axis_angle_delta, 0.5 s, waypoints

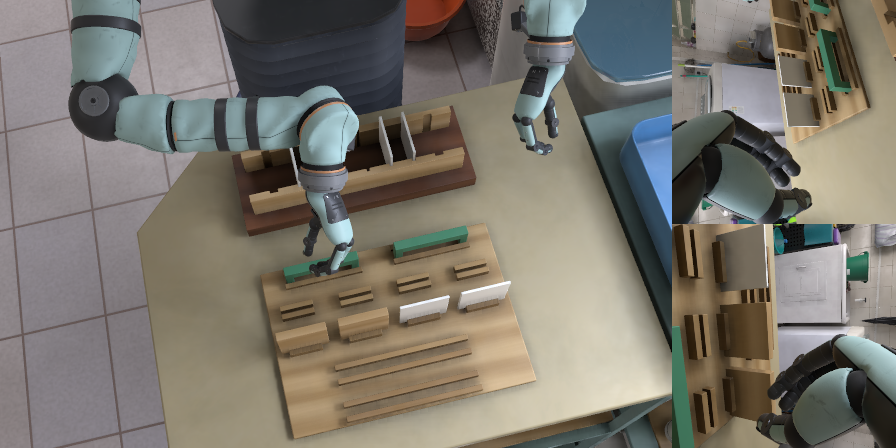R 546 -93 128, 20 -53 -82, 93 36 -1, 13, tips 13 26 104, 18 52 105, 3 52 105. L 465 264 167, 41 34 -85, -64 77 0, 12, tips 13 -27 105, 17 -51 105, 4 -52 105. Base. Camera 974 -102 1232, -39 4 -92, 22 97 -5

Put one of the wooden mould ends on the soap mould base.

right position: 7.6 -4.1 -1.7; rotation: 0.18 0.01 -0.98 20.9; gripper: 1.3; thumb: 0.0 0.0 0.0; index: 0.0 0.1 0.0; middle: 0.0 0.1 0.0
left position: 0.0 0.0 0.0; gripper: 1.3; thumb: 0.0 0.0 0.0; index: 0.0 0.0 0.0; middle: 0.0 0.0 0.0
base: 0.0 0.0 0.0
